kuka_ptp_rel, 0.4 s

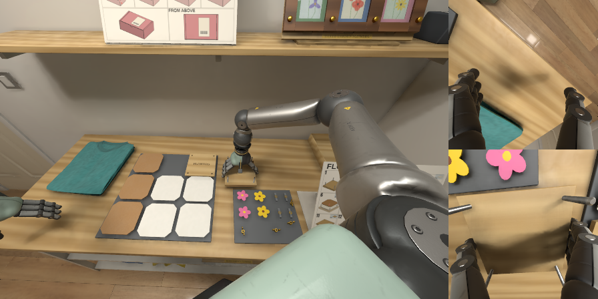R joints 90 49 -114 91 -66 0 70, 535 -335 37, 0 0 -100, 48 87 0, 126, tips 0 -87 138, 23 78 144, 0 78 144, -23 78 144. L joints 92 36 -119 40 -72 23 12, 647 471 97, -1 -1 -100, -9 100 -1, 126, tips 0 81 142, 23 -80 144, 0 -80 144, -23 -80 144. Torso joints 763. Base. Head -27 45. Camera 129 -38 692, 63 -33 -71, -46 -89 0

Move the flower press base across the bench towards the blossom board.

R: PTP_REL {A1 -1.16, A2 -1.07, A3 -0.02, A4 -1.50, A5 0.90, A6 -0.15, A7 -0.30}
L: PTP_REL {A1 0.01, A2 0.04, A3 0.03, A4 0.07, A5 0.00, A6 -0.04, A7 0.02}
